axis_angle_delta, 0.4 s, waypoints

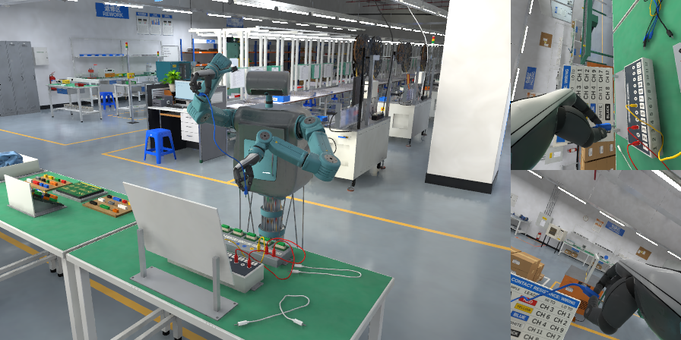R 561 4 657, 46 21 -86, 88 -21 42, 1, tips 18 35 106, 19 55 108, 7 45 62. L 519 201 310, 36 45 -82, -81 59 -4, 0, tips 16 -38 124, 16 -59 125, 7 -45 63. Base. Camera 1742 1089 832, -79 -54 -28, -57 82 1

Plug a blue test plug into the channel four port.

right position: 6.6 1.4 -11.4; rotation: 0.54 0.84 -0.05 21.0; gripper: 0.0; thumb: 0.1 1.6 -0.9; index: 0.4 -1.7 -1.5; middle: 0.0 0.0 0.0
left position: 10.5 1.4 -11.6; thumb: 0.4 -2.4 -1.0; index: 0.4 2.2 -1.0; middle: 0.0 0.0 0.0
